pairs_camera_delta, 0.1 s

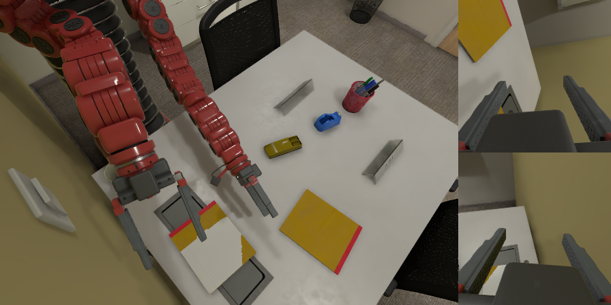R -88 151 407, 35 92 16, -88 39 -26, 80. L 110 166 703, 53 84 -12, 11 -21 -97, 80. Camera 825, 4 -48 -88

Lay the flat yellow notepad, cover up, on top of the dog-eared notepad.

R: position x=-1 y=+0 z=-1 rotation rx=+0.0 ry=+0.0 rz=+0.1 | L: position x=+98 y=-46 z=+19 rotation rx=-5.5 ry=-2.4 rz=-5.7
